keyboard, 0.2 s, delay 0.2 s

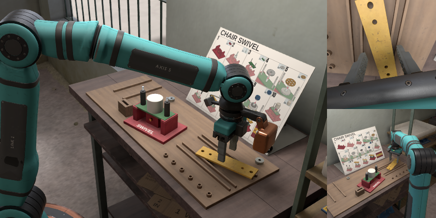R 189 696 912, 0 100 0, 60 0 80, 58. Camera 757, 0 52 86, 100 0 0

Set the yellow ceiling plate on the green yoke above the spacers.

> a1 f9 x3
